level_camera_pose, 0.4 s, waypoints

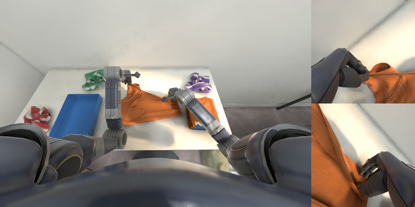R 112 642 376, 0 100 0, -18 0 98, 15, tips 15 31 124, 21 61 125, 4 61 125, -12 56 121, -28 58 109. L -178 560 454, 0 100 0, 1 0 -100, 0, tips 15 -42 125, 22 -50 126, 5 -48 126, -13 -47 122, -28 -49 109. Base. Head 0 62. Camera 660, 0 88 47, 100 0 0
R528660344500600500482500598015t500500500i500500500m500500500r500500500l500500500 L456640363500600500501500400000t500500500i500500500m500500500r500500500l500500500 B500500500 E500500

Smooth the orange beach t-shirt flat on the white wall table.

R528661344500600500482500598015t500499500i500501500l500501500 L456641363500600500501500400000t505463479i497521489m499511494
